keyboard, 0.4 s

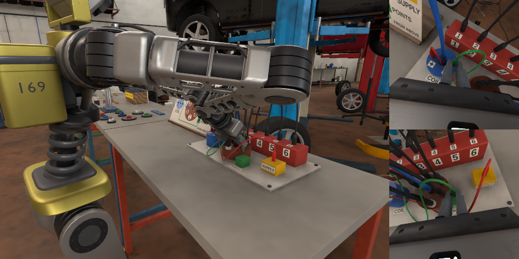R 157 260 713, 59 71 39, 55 0 -84, 10. L 101 249 900, 43 71 56, 80 -1 -61, 10. Base. Camera 355, 0 28 96, 100 1 0

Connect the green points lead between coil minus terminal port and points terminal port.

R> a1 f8 s1 x10 L> a1 f5 x10
